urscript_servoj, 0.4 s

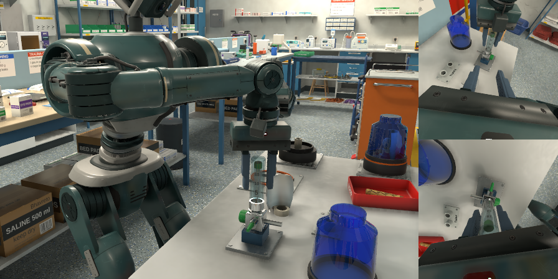R joints 93 28 -90 92 -87 92 -69, 482 -99 133, -1 0 -100, -74 -67 0, 37. L joints 50 47 -44 134 -110 64 11, 403 47 200, 38 -72 -58, -88 -47 0, 38. Torso joints 380. Base. Camera 875 -748 433, -60 75 -27, 78 62 0
servoj([1.6265, 0.4945, -1.5629, 1.6018, -1.5138, 1.6055, -1.1957]) # right
rq_move(170) # right
servoj([0.8772, 0.8244, -0.7683, 2.3371, -1.9253, 1.1189, 0.1957]) # left
rq_move(167) # left
set_torso([0.380])
set_base([0.000, 0.000, 0.0000])

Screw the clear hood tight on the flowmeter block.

servoj([1.6105, 0.4927, -1.5395, 1.6046, -1.5323, 1.6246, -2.1391]) # right
rq_move(200) # right
servoj([0.8761, 0.8243, -0.7686, 2.3372, -1.9260, 1.1184, 0.1951]) # left
